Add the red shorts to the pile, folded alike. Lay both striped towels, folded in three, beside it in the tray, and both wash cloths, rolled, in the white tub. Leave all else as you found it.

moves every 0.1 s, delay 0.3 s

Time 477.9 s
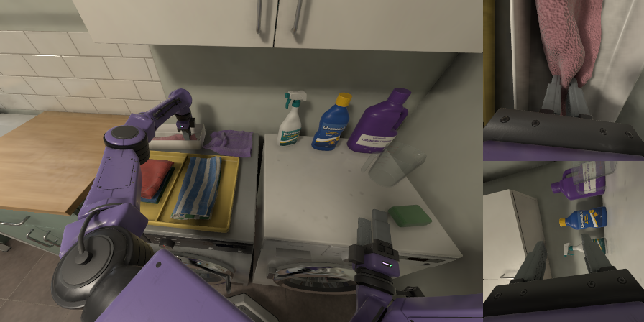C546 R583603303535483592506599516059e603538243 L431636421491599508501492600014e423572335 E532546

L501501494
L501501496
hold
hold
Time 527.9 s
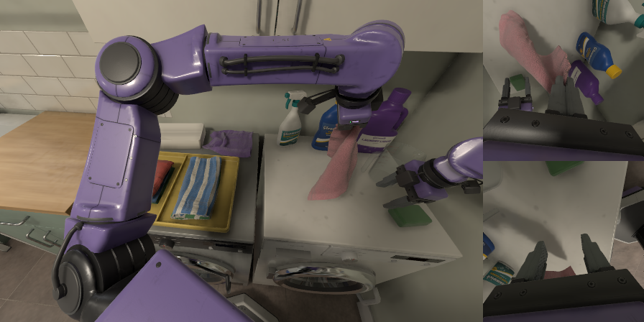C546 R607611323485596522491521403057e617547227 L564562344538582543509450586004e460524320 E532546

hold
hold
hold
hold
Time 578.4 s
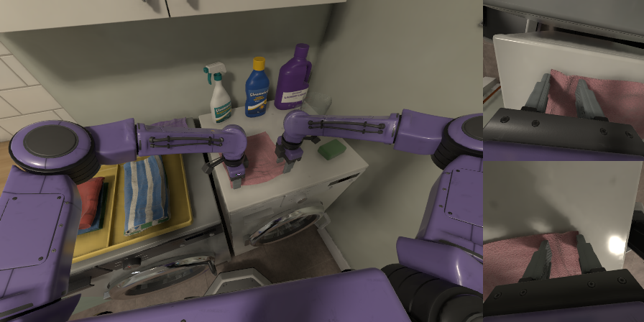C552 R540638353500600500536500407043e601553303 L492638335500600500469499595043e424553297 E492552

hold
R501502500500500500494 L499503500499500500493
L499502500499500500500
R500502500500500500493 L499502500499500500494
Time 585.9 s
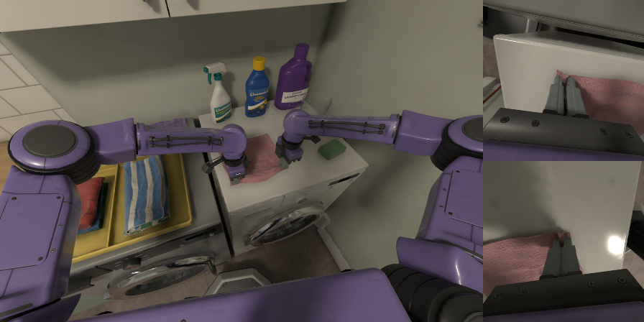C552 R540637352500600500536500407005e601553302 L492637335500600500469500595008e423553297 E492552

R503470493500502500500 L501470494500499500500e496485494
R503468492 L502468492e496483493
R504466491 L502466491e497481492
R505462487499501500500 L503462488e497479491
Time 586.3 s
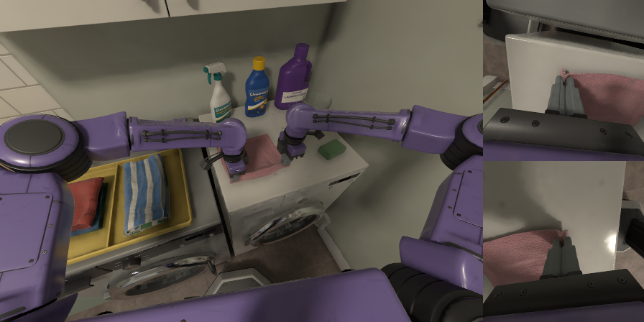C552 R541627351500600501534501406005e603550300 L493627334500600500468500595005e422548295 E492552

R506459483 L505458484e498477490
R507456480 L506456480e499475488
R508456477 L508456477e500475487
R508457476 L509458475e501475486
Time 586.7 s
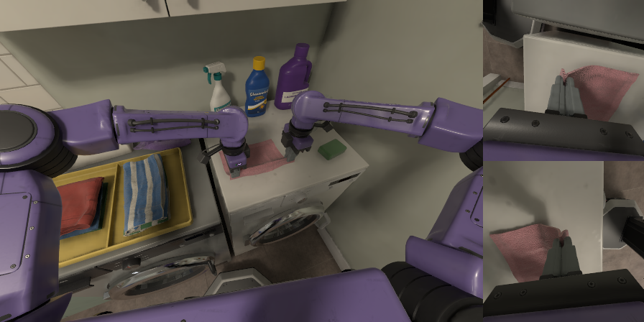C552 R542617347499600500533500406005e607546295 L493617330500600500467500594005e421541292 E492552

R509460474 L509460473e502476486
R510464471 L510464471e502477486
R511467467 L511467468e503478485
R513469463 L512469464e504478485
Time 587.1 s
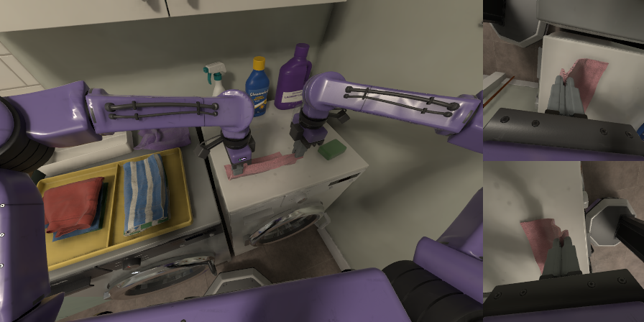C552 R545601338499600500533501406005e611542288 L497601321500600500467500595005e421533288 E492552

R514471460 L514471460e505479484
R514474461 L513474461e505480485
R512479464 L512479464e505483486
R509486474 L508486474e504488490
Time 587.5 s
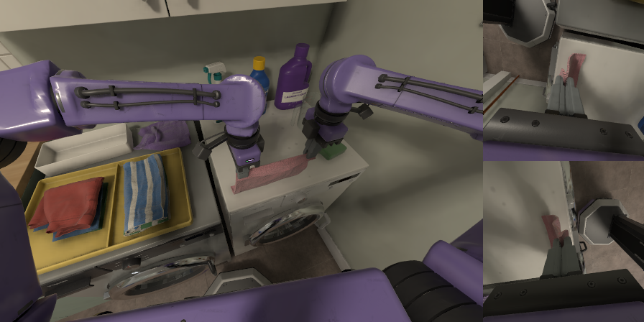C552 R550591327499600500533501406005e617542279 L501590309500600501467500595005e422525283 E492552

R505495485 L505494485e503494495
R501505495e503507500 L501505496e501501501
R499512503 L499513503
R497515508 L497515508
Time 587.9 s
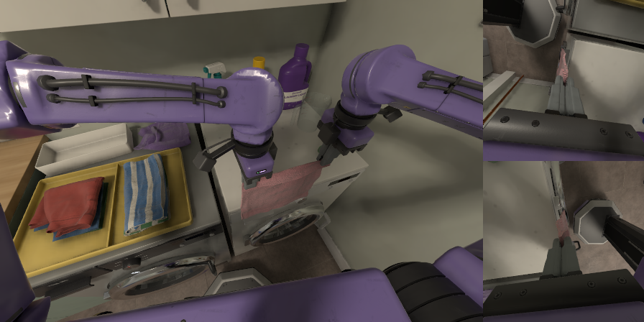C552 R552586319499600500533500406005e621544273 L503586302500600500467500595005e423521279 E492552

R496513512 L496513511
R494509517 L494510518
R492506524501500500500 L491507524
R489505531 L488505531e496511508
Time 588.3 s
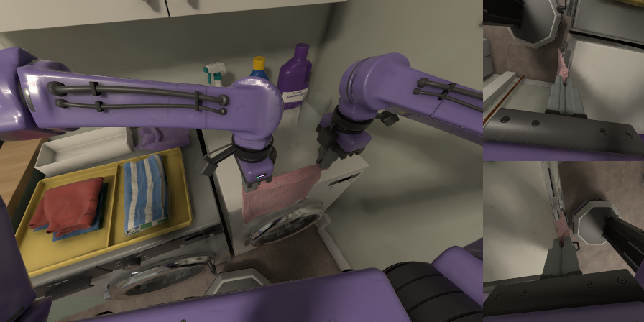C552 R552591321500600499533500406005e621546274 L503591304500600500467500595005e423523280 E492552

R487504536 L487504536e496513509
R486504539 L486503539e497513510
R486504539 L486504540e498513510
R487504538 L486505538e499512509
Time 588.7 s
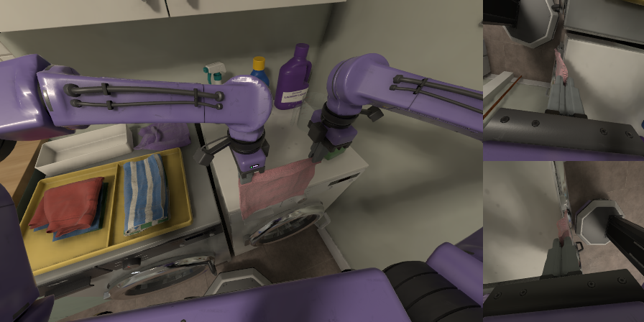C552 R549592329500600500533500406005e616542280 L500592312500600500467500595005e422526283 E492552

R487506536 L487507535e500513509
R488509534 L488509533e501513509
R489512532 L489512531e501514509
R490515531 L489515530e502515510
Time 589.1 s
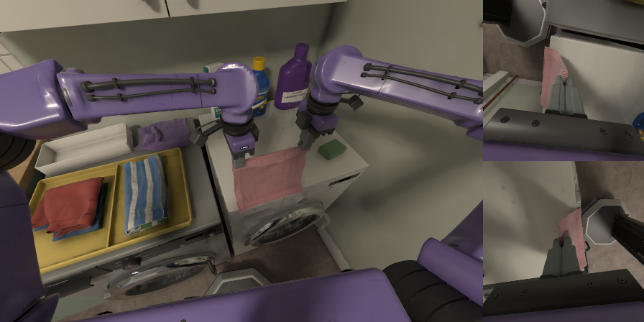C552 R544594342500600500533500406005e609539288 L495594325500600500467500595005e421530286 E492552

R490518530 L490518529e502516510
R490521529 L490521528e503517511
R490523528 L490523528e503518510
R491524526 L490524526e503518510
